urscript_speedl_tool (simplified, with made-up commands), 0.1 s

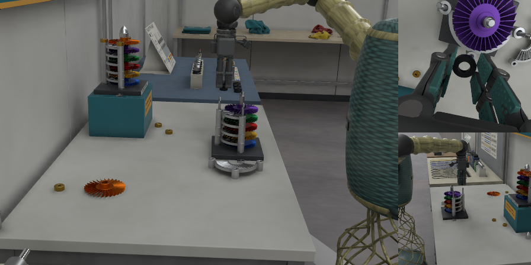R 93 342 1659, -1 100 1, -2 1 -100, 31. Base. Camera 579, 1 30 95, 100 -3 0

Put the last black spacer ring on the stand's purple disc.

speedl(in_tool([0.189, 0.051, -0.045, 0.00, 0.00, 0.00]), a=5)
rq_move(207)
set_base([0.000, 0.000, 0.00])
